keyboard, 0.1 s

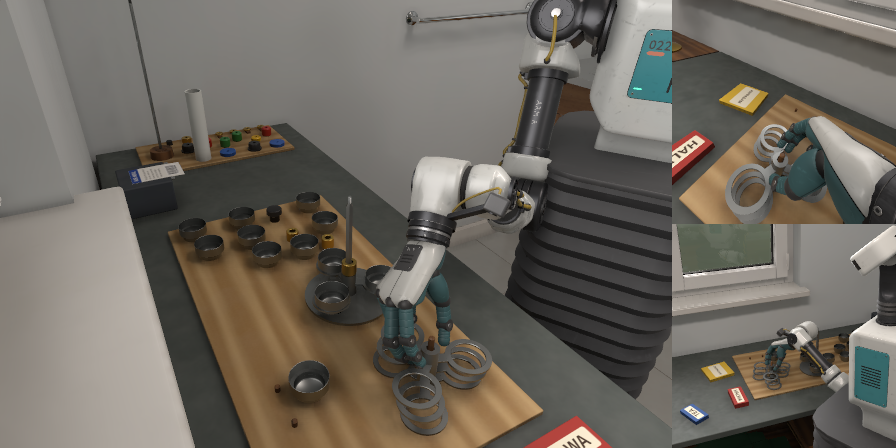R 123 465 447, 26 91 -33, -79 0 -62, 40, tips 15 19 124, 24 74 125, 7 75 125, -10 41 66, -21 39 60. Base. Camera 1320, 0 52 85, 100 0 0

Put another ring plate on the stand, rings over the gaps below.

-
